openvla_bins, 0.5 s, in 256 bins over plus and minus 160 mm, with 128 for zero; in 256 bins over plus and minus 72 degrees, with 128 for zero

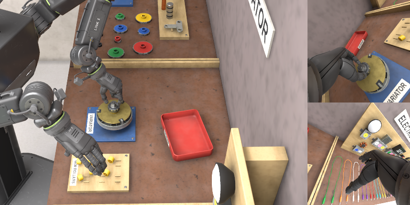R -168 139 1132, -2 71 70, 92 28 -27, 81, tips 13 -10 103, 18 89 104, 3 90 105, -11 90 102, -24 88 86. L -143 -2 1601, -3 71 71, -97 -19 15, 17, tips 13 -19 104, 13 -60 105, 5 -36 62, -8 -34 54, -18 -33 49. Base. Camera 1235, 1 -71 -70

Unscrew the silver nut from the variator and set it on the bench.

128 128 128 128 128 128 255 128 128 128 128 128 128 128 128 128 128 128 128 128 128 128 128 127 129 126 198 197 52 128 128 128 128 128 128 128 128 128 128 128 128 129 129 129 128 128 128
